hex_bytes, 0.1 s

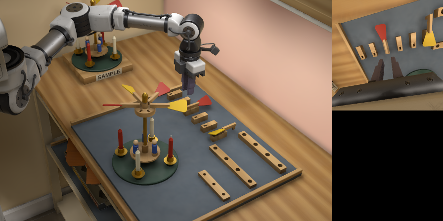R 90 854 1251, 0 100 -1, 52 -1 -85, 21. Base. Camera 973, 1 60 80, 100 -2 0

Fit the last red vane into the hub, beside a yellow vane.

8137F887C800800800CF1800800800
